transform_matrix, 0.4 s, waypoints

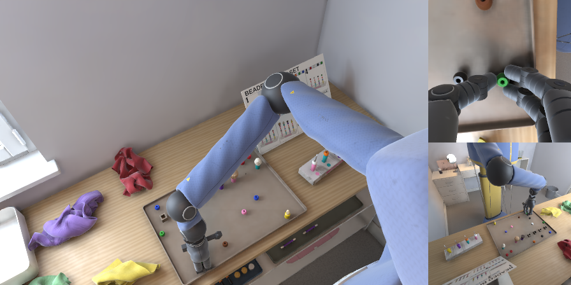R 556 26 26, 3 -1 -100, -93 37 -3, 9, tips 0 -15 177, 15 16 178, -15 16 178. Base. Camera 133 215 1258, 50 -36 -79, -64 -77 -6
matrix: -0.373 -0.927 0.027 0.556 -0.928 0.373 -0.005 0.026 -0.006 -0.027 -1.000 0.026; gripper: 0.009; thumb: 0.000 -0.015 0.177; index: 0.015 0.016 0.178; middle: -0.015 0.016 0.178
base: 0.000 0.000 0.000

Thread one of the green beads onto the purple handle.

matrix: -0.373 -0.927 0.027 0.555 -0.928 0.373 -0.005 0.026 -0.005 -0.027 -1.000 0.032; gripper: 0.000; thumb: 0.000 -0.010 0.175; index: 0.015 0.014 0.177; middle: -0.015 0.013 0.177
